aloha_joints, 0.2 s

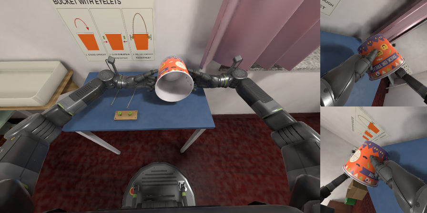R joints 56 46 -47 75 142 -76 10, 494 -153 118, -64 77 -2, 75 63 -19, 0, tips 65 96 80, 22 60 91, 5 61 95, -12 58 91, -29 52 78. L joints 65 35 -63 80 142 -57 13, 496 9 117, -65 -76 -2, -74 64 19, 0, tips 64 -96 80, 22 -60 91, 5 -62 95, -12 -57 90, -29 -52 78. Torso joints 174. Base. Head -2 47. Camera 159 -3 490, 54 -2 -84, -3 -100 0
[1.129, 0.615, -1.092, 1.399, 2.483, -0.988, 0.222, 0.00, 0.064, -0.096, 0.080, 0.022, -0.060, 0.091, 0.005, -0.062, 0.095, -0.012, -0.057, 0.090, -0.029, -0.052, 0.078, 0.985, 0.797, -0.819, 1.311, 2.481, -1.318, 0.178, 0.00, 0.065, 0.096, 0.080, 0.022, 0.060, 0.091, 0.005, 0.061, 0.095, -0.012, 0.058, 0.091, -0.029, 0.052, 0.078, 0.174, 0.000, 0.000, 0.000, -0.028, 0.822]

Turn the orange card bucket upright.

[1.109, 0.602, -1.065, 1.389, 2.473, -1.018, 0.298, 0.00, 0.064, -0.096, 0.080, 0.022, -0.061, 0.092, 0.005, -0.062, 0.096, -0.012, -0.058, 0.091, -0.029, -0.053, 0.078, 0.992, 0.799, -0.835, 1.304, 2.495, -1.332, 0.238, 0.00, 0.064, 0.095, 0.080, 0.023, 0.061, 0.091, 0.005, 0.062, 0.096, -0.012, 0.058, 0.091, -0.029, 0.053, 0.078, 0.175, 0.000, 0.000, 0.000, -0.027, 0.820]
